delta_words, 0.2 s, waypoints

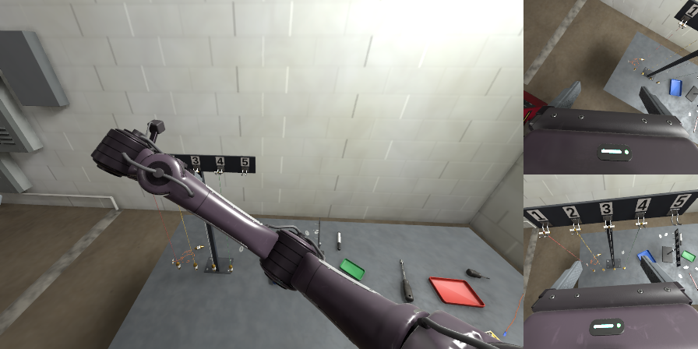R -231 294 454, 4 72 70, 100 0 -6, 110. L -521 213 245, -20 84 50, 93 0 38, 110. Base. Head -22 31. Camera 957, 0 52 86, 100 0 0

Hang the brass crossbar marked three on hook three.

done
